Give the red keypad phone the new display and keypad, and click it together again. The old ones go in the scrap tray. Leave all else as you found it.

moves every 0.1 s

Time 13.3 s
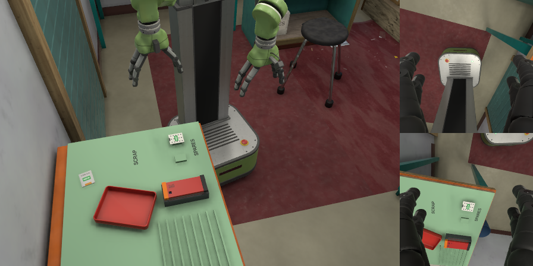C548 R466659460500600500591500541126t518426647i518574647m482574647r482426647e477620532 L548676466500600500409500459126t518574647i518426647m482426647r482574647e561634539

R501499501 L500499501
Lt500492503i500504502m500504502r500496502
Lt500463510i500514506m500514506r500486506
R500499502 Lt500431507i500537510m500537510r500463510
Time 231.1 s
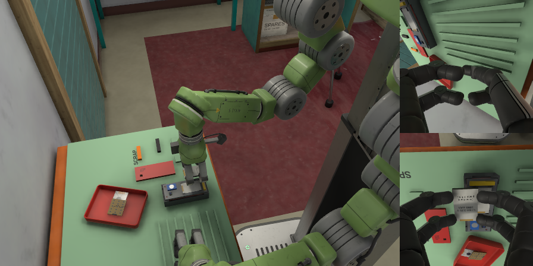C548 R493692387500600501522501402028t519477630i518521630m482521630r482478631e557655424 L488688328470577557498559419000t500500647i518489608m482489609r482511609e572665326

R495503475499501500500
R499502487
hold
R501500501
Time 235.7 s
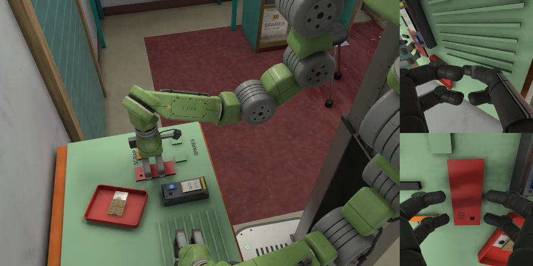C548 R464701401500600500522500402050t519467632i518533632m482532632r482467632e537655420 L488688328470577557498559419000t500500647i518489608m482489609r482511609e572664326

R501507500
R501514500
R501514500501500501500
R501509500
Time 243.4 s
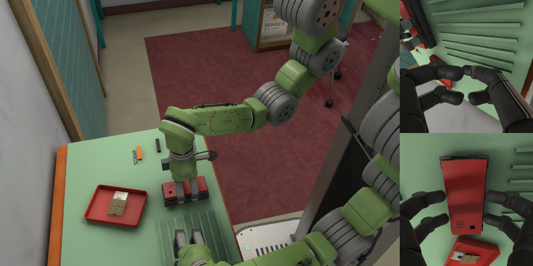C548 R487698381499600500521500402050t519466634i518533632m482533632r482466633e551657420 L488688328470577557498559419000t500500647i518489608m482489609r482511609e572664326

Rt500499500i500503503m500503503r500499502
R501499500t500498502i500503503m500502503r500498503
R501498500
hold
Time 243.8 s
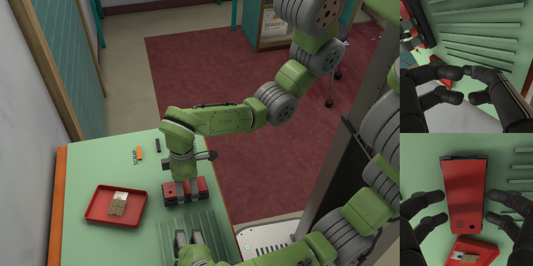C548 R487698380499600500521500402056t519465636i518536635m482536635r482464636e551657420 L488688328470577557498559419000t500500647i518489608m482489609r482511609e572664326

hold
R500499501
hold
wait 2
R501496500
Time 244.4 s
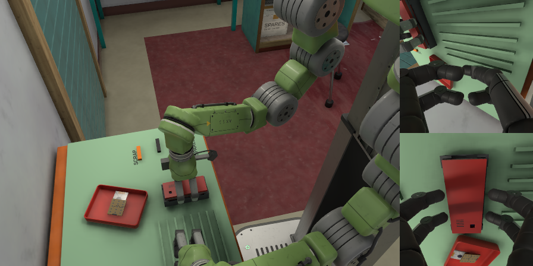C548 R487698381499600500521500402056t519464636i518536636m482536636r482464636e551657420 L488688328470577557498559419000t500500647i518489608m482489609r482511609e572664326

R501492500t500502498i500497496m500497496r500503496
R501488501t500504498i500495499m500496499r500504499
R500486503t500511496i500485496m500486496r500515496
R492489516t500502499i500497499m500497499r500503499
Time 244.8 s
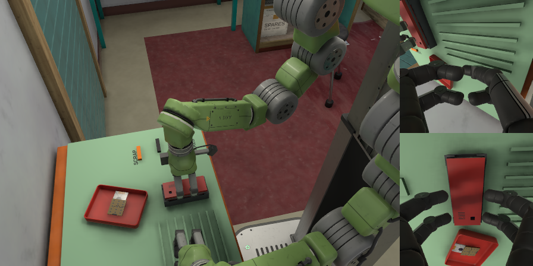C548 R487693382499600500521500402039t519472633i518527633m482527633r482473633e550654420 L488688328470577557498559419000t500500647i518489608m482489609r482511609e572664326

R483494530500500501500t500506499i500489496m500489496r500511496
R478498539t500496499i500506498m500506498r500494498
R476499542500500501500t500496499i500507500m500507500r500493500e494495505 Le500501500
R475499542500500502500i500508501e492496504
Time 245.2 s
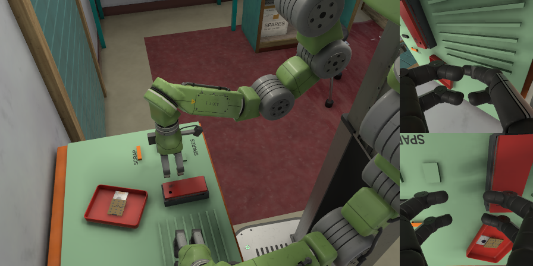C548 R476692399498600499521500402046t519469632i518531631m482531631r482470631e548652421 L488688328470577557498559419000t500500647i518489608m482489609r482511609e572664326

R475500542500500502500i500504501e490497505 Le499502500
R476500542500501502500
R476500542
R477505540500500502500
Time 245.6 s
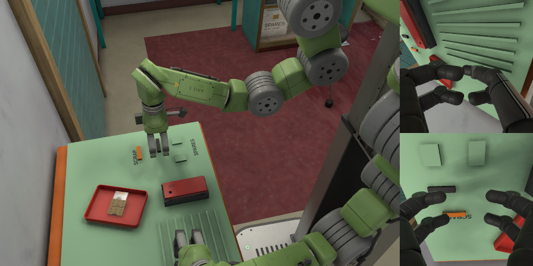C548 R465692417496600498520499402049t519467632i518533632m482533632r482467632e543651424 L488688328470577557498559419000t500500647i518489608m482489609r482511609e572664326

R479510536
R487517523
R495520510
R500513503
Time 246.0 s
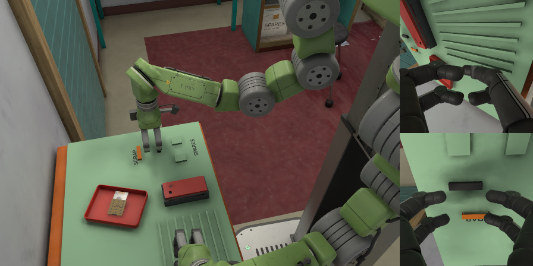C548 R460700426496600498520499402049t519467632i518533632m482533632r482467632e538653426 L488688328470577557498559419000t500500647i518489608m482489609r482511609e572664326

R501504500
hold
hold
R501507500
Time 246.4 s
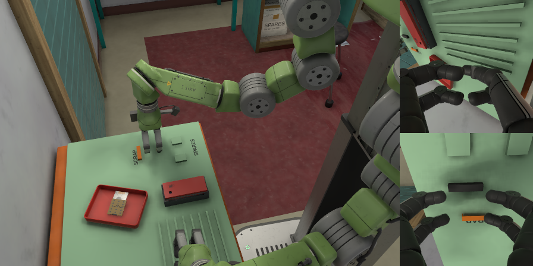C548 R460700426495600498520500402049t519467632i518533632m482533632r482467632e539654426 L488688328470577557498559419000t500500647i518489608m482489609r482511609e572664326

R501514501501501501500
R501512500
R501508500
R501504500
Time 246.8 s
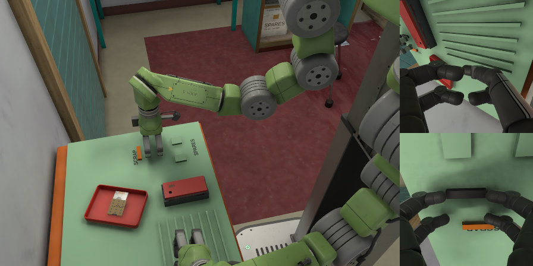C548 R460705426494600499519501402049t519467632i518533632m482533632r482467632e540656426 L488688328470577557498559419000t500500647i518489608m482489609r482511609e572664326

hold
hold
Rt500505499i500495499m500495499r500505499
Rt500503499i500496499m500496499r500504499
Rt500504498i500494498m500494498r500506498
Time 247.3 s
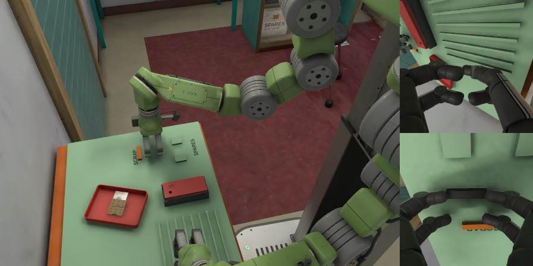C548 R460705426494600499519501402046t519469631i518532631m482530631r482470631e540656426 L488688328470577557498559419000t500500647i518489608m482489609r482511609e572664326

Rt500503499i500495499
Rt500504498i500494498m500496498r500503498
Rm500498499
hold
hold
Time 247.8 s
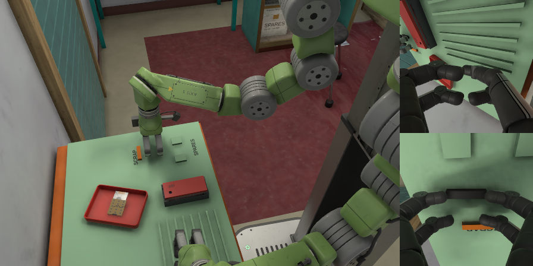C548 R460705426494600499519500402047t519469631i518531631m482526629r482474629e540656426 L488688328470577557498559419000t500500647i518489608m482489609r482511609e572664326

R501492500t500505498i500492497m500498499r500502499
R501483500t500506498i500491497m500497499r500503499
R503470497t500507498i500489497m500496499r500504499
R508463491t500508497i500488496m500496499r500504499
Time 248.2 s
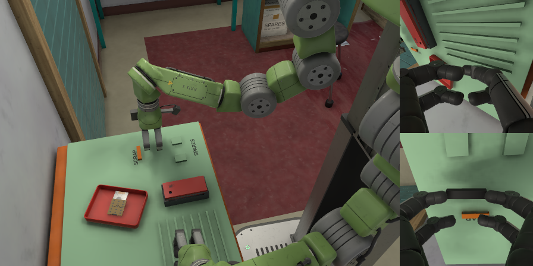C548 R461696425494600499519501402046t519469631i518531631m482523628r482477628e540654426 L488688328470577557498559419000t500500647i518489608m482489609r482511609e572664326

R519471478t500509497i500487496m500496499r500504499
R530486466
R536495459
R537499458
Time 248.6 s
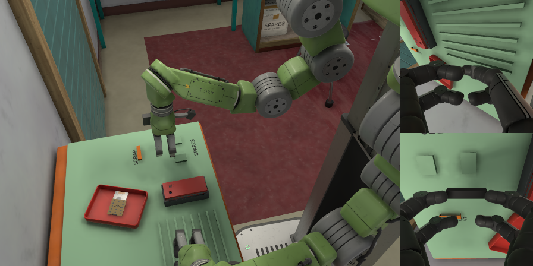C548 R474690410493600500519501402046t519469631i518531631m482520627r482480627e548652424 L488688328470577557498559419000t500500647i518489608m482489609r482511609e572664326

R536500458500499499500
R536501458
R537501458
R536501459
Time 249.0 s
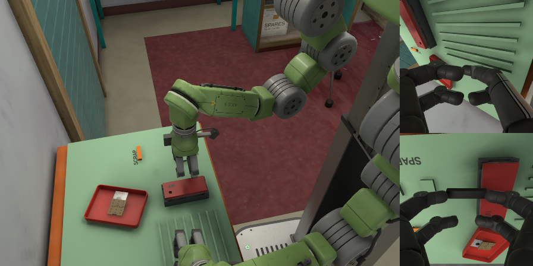C548 R487690394494600500520502402046t519469631i518532631m482519627r482480627e557654424 L488688328470577557498559419000t500500647i518489608m482489609r482511609e572664326

R530502466
R522504476
R512503487
hold
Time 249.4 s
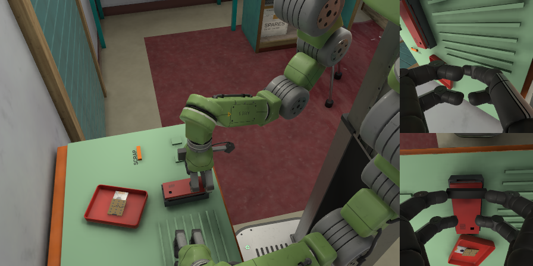C548 R496692382494600500520501402046t519469631i518532631m482519627r482480627e559655425 L488688328470577557498559419000t500500647i518489608m482489609r482511609e572664326

hold
hold
R502505503494498499500
R502511504490496499500e511509507
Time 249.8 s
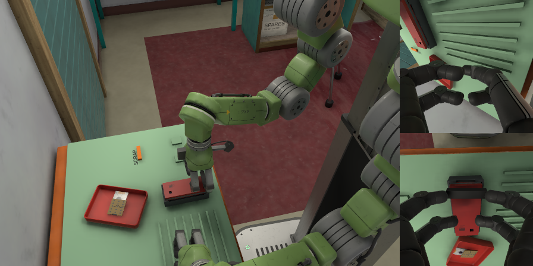C548 R497693383495600494522495403046t519469631i518532631m482519627r482480627e560656425 L488688327470577557498559419000t500500647i518489608m482489609r482511609e572664326

R502511503
R501508501498499500500
hold
R501501499
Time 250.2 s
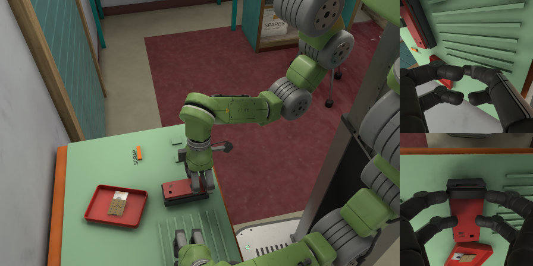C548 R497696383496599490524492403046t519469631i518532631m482519627r482480627e562658427 L488688328470577557498559419000t500500647i518489608m482489609r482511609e572665326

R501500498
R501500498
R501500498502500501500
R501501499504500501500
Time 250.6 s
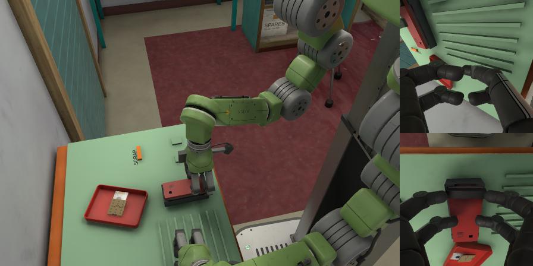C548 R497697382495600492524494403046t519469631i518531631m482519627r482480627e562658427 L488688328470577557498559419000t500500647i518489608m482489609r482511609e572665326

R500501499505500501500
R500501499505500501500
R501502500
R501502501
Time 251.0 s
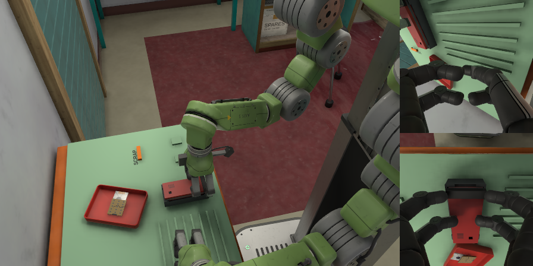C548 R497697382494600498524499403046t519469631i518531631m482519627r482480627e560658426 L488688328470577557498559419000t500500647i518489608m482489609r482511609e572665326

hold
hold
R501503501499500505500
R501504501498501509500t499508497i501489497m500502501r500499501
R502506501t499507498i501490497r500498501
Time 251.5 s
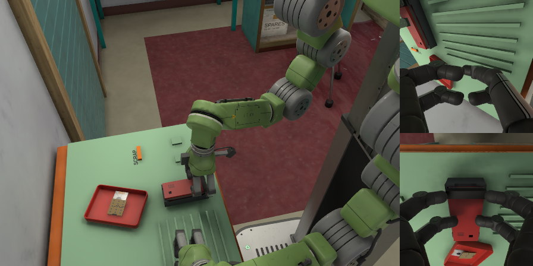C548 R497697383488599496523500403046t519469631i518531631m482520628r482480627e563659428 L488688328470577557498559419000t500500647i518489608m482489609r482511609e572665326

R501509501500500502500i501491498m500503501r500497501
R500510500500499501500t500507498i501492498
R500511500t500506499r500498501
R500511501m500502501
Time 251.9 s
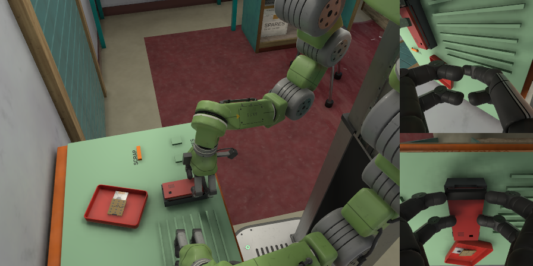C548 R497698382485599496524499403047t518468629i518531629m482522628r482478628e564660429 L489688328470577557498559419000t500500647i518489608m482489609r482511609e572665326

hold
R501507501i500492500r500499500
R500503501i500493501m500501500
R500500501501500497500r500499500
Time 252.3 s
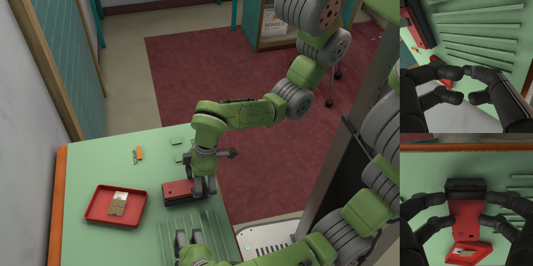C548 R497698383486599496524499403047t518468629i518531629m482524629r482477629e564660428 L488688328470577557498559419000t500500647i518489608m482489609r482511609e572665326

R500497501501500495500
R500497500501500497500i500492499
R500497500
R500498500500499500500
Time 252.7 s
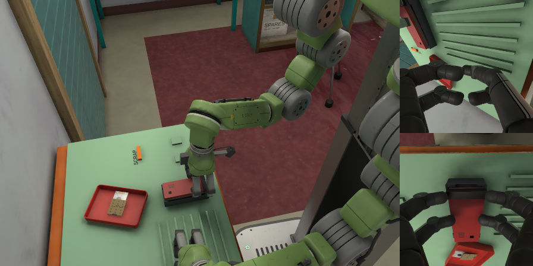C548 R497697383491600497523500403047t518469631i518532631m482524629r482476629e562659427 L488688328470577557498559419000t500500647i518489608m482489609r482511609e572665325

hold
hold
R501501500t500507498i500489496m500497499r500503499
R501503500t500506498i500490497
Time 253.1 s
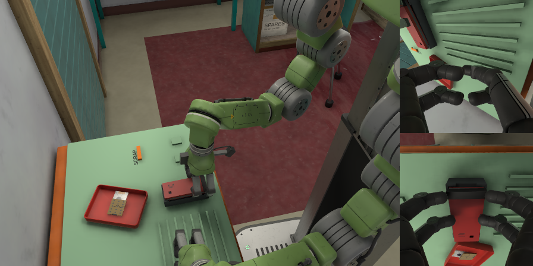C548 R497697383491600497524499403046t518469631i518532631m482524629r482477629e562659427 L488688328470577557498559419000t500500647i518489608m482489609r482511609e572665325

R500503500t500502499i500497499m500499500r500501500
R500501500t500500501i500500501m500502501r500498501
R500500500t500499502i500502503m500504501r500496501
Rt500501499i500500501m500501500r500499500
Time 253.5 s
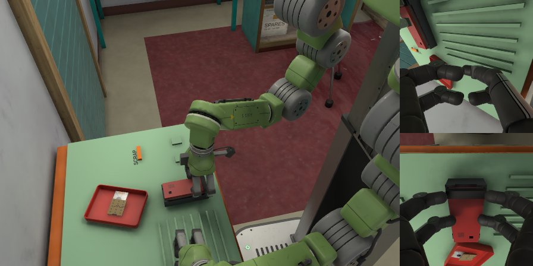C548 R496697383491600497524499403047t518468632i518532632m482524629r482477629e562659427 L488688328470577557498559419000t500500647i518489608m482489609r482511609e572665326

R501499500t500500501i500501501m500501500r500499500
R501497501t500499502i500502503m500503500r500497500
R501497501t500495507i500505507m500505500r500495500
R501497500t500497504i500501502m500506501r500494501
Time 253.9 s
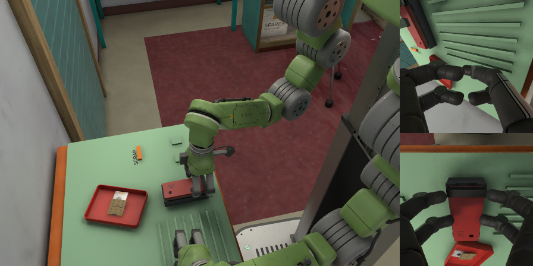C548 R496697383491600497524499403053t518466634i518535636m482527629r482474629e562659427 L488688328470577557498559419000t500500647i518489608m482489609r482511609e572665325

R501497500t500495506i500503504m500510509r500490509
R501497501t500499501i500501500
R501498501t500500499i500502501m500506506r500494506
hold
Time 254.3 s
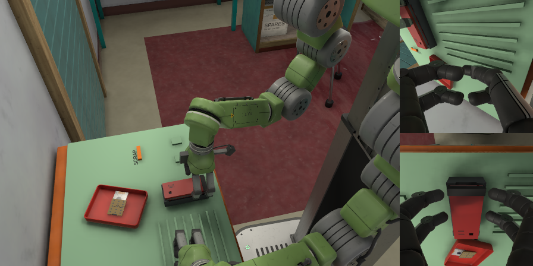C548 R496696383491600497524499403058t518463638i518537638m482537638r482464637e562658427 L488688328470577557498559419000t500500647i518489608m482489609r482511609e572665325

hold
hold
R501496500t500501498i500497496m500498496r500502496
R500491500t500503497i500499500m500499500r500501500
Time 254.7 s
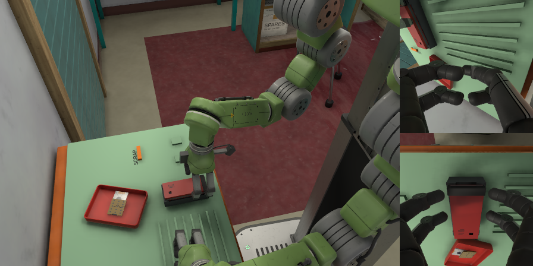C548 R496695383491600497524499403056t518464636i518537637m482536637r482464637e561658427 L488688328470577557498559419000t500500647i518489608m482489609r482511609e572665326

R498486502t500507498i500489498m500489498r500510498
R494484507t500499500i500498497m500498497r500502497
R482489517500501498500t500503499i500496499m500496499r500504499
R469496528501501497500t500510497i500485494m500485494r500515494
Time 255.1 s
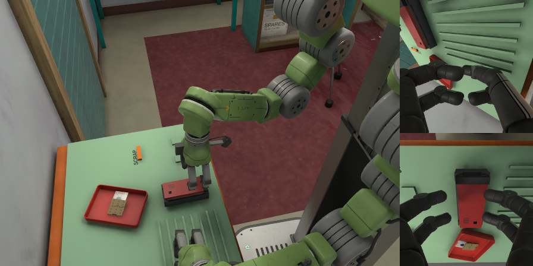C548 R492690386492600497523499403048t518467634i518531634m482531634r482469634e559655425 L488688328470577557498559419000t500500647i518489608m482489609r482511609e572665326

R463499533501501496500t500500498i500502498m500502498r500498498
R461500534501500496500t500503499i500493496m500493496r500507496
R461500534501500497500t500493500i500510500m500510500r500490500
R462499534502501498500
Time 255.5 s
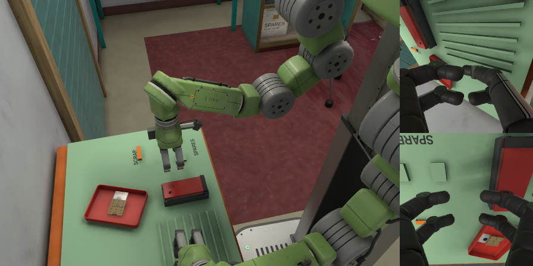C548 R476690401499600498523498403038t518471632i518526631m482526631r482474631e547651422 L488688328470577557498559419000t500500647i518489608m482489609r482511609e572665326

R463499534502501497500
R463501533501500497500
R465508530501500498500
R470517526502501498500
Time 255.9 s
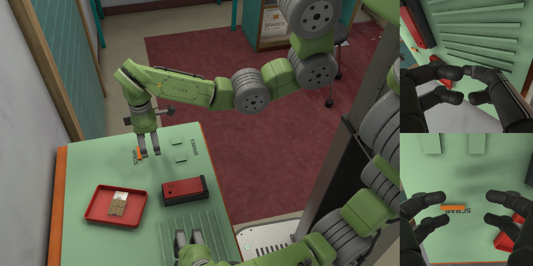C548 R460691415505600499522498402050t518467632i518533632m482533632r482467632e531647423 L488688328470577557498559419000t500500647i518489608m482489609r482511609e572665326

R482523516
R493523507
R499514502
R501504500
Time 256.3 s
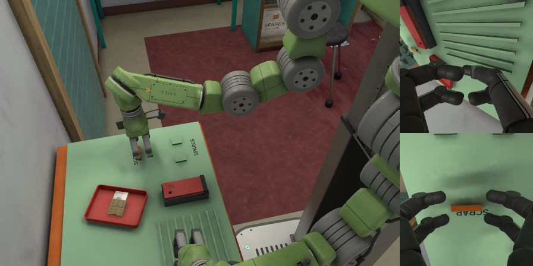C548 R454700420506600500521499402050t518467632i518533632m482533632r482467632e527650424 L488688328470577557498559419000t500500647i518489608m482489609r482511609e572665326

R501500499
hold
hold
hold
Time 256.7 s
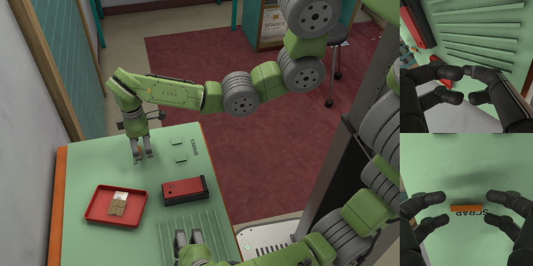C548 R454700420505600501521499402050t518467632i518533632m482533632r482467632e527651424 L488688328470577557498559419000t500500647i518489608m482489609r482511609e572665326

R501506500
R502513501
R502513501
R501508500
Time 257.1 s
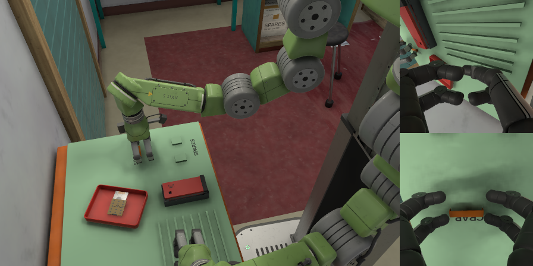C548 R454705420505600501521499402050t518467632i518533632m482533632r482467632e528653424 L488688328470577557498559419000t500500647i518489608m482489609r482511609e572665326

R501504500
hold
hold
Rt500504498i500497499m500497499r500503499
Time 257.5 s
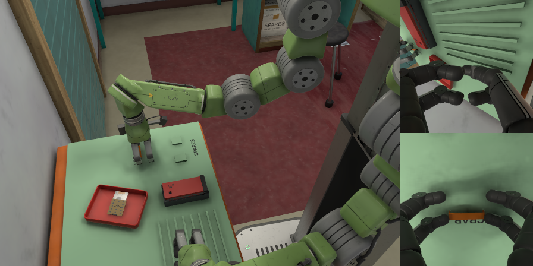C548 R454706420505600501521500402050t518467632i518533632m482533632r482467632e528653424 L488688328470577557498559419000t500500647i518489608m482489609r482511609e572665326

Rt500502499i500498500m500498500
Rt500504499i500495499m500494499r500506499
Ri500495499m500494499r500506499
hold
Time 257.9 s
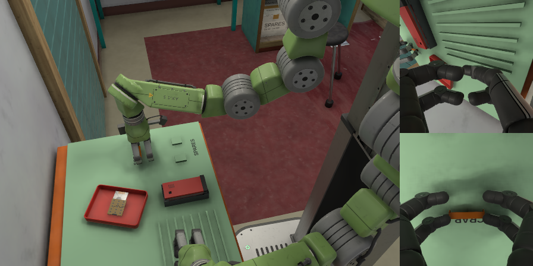C548 R454706420505600501521500402042t518471631i518529631m482531631r482469631e528653424 L488688328470577557498559419000t500500647i518489608m482489609r482511609e572665326

hold
Rt500501500i500501500m500497499r500503500
Ri500501500m500496499r500504499
Rr500505499
Rm500495499
Rr500506499
Rm500494499
R501499500r500507499
R501493500m500493498
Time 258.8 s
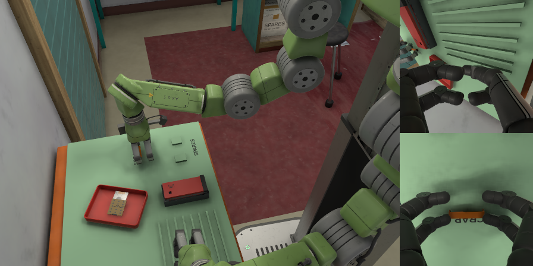C548 R454705420505600501521499402039t518472631i518528631m482531632r482469632e528653424 L488688328470577557498559419000t500500647i518489608m482489609r482511609e572665326

R501484500r500508498
R502472499m500492498
R505466493m500491497r500509497
R513472480
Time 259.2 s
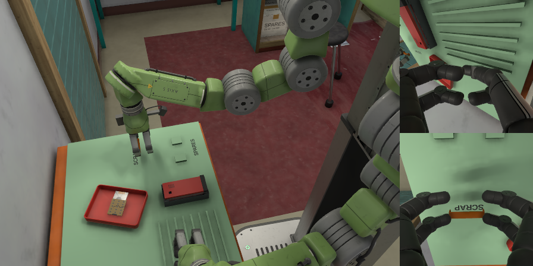C548 R456693417505600501521500402039t518472631i518528631m482531632r482469632e528649423 L488688328470577557498559419000t500500647i518489608m482489609r482511609e572665326

R520483468m500490497r500510497e513491491 Le499501500
R524493461e516494490 Le499502500
R525498458m500489496r500511496e516496490 Le499502500
R525500457
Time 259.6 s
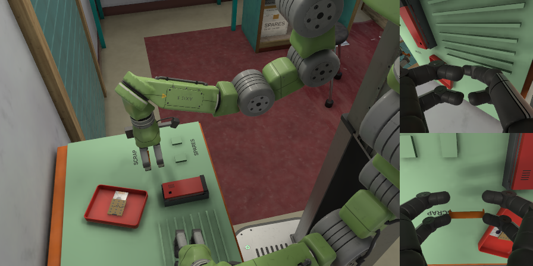C548 R466690400505600501521500402039t518472631i518528631m482531632r482469632e535646419 L488688328470577557498559419000t500500647i518489608m482489609r482511609e572665326

R525500458m500488496r500512496
R525500459m500488495r500512495e511498492 Le500501500
R524500462m500487495
R519502470r500513495
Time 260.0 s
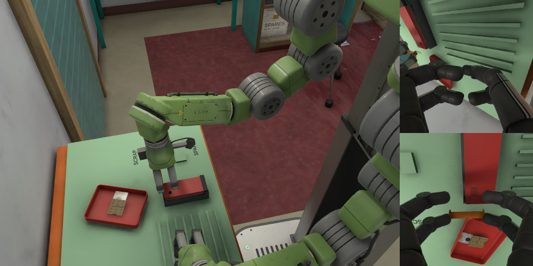C548 R476691382505600501521500402039t518472631i518528631m482531631r482469632e540646416 L488688328470577557498559419000t500500647i518489608m482489609r482511609e571665325

R513503480m500486495
R506501491m500486494r500514494
Rm500485494
R501500501500500500500r500515494
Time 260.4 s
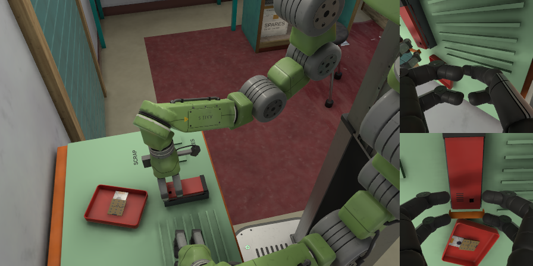C548 R478691379505600501521500402039t518472631i518528631m482531631r482469632e541647415 L488688328470577557498559419000t500500647i518489608m482489609r482511609e571665325

Rm500484493r500515493
Rr500516493
R500500500499500500500m500483493
R499504502496500499500
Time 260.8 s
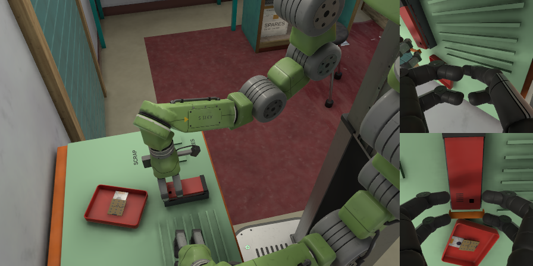C548 R478692379505600501521500402039t518472631i518528631m482531631r482469631e541647415 L488688328470577557498559419000t500500647i518489608m482489609r482511609e571665325

R497509503493501498500m500482492r500517492
R498510503494501499500
R500508502m500481492r500518492
R502505500m500481491
